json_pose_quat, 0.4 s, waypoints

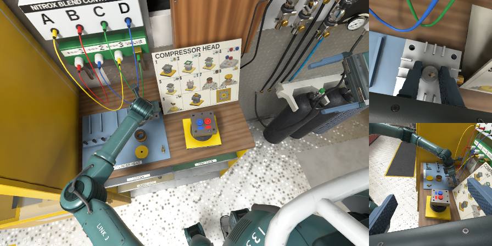R 383 -243 394, 12 95 -29, 95 -2 31, 110. L 637 220 59, 50 -2 -87, -4 -100 0, 27. Base. Camera 190 168 807, 41 -11 -91, -26 -97 0
{"right": {"position": [0.383, -0.243, 0.394], "rotation": [0.316, -0.505, -0.624, -0.506], "gripper": 0.110}, "left": {"position": [0.637, 0.220, 0.059], "rotation": [0.004, 0.966, -0.020, 0.259], "gripper": 0.027}, "base": [0.000, 0.000, 0.000]}

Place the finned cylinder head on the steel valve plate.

{"right": {"position": [0.382, -0.243, 0.395]}, "left": {"position": [0.609, 0.214, 0.134], "rotation": [0.005, 0.965, -0.019, 0.262], "gripper": 0.000}}
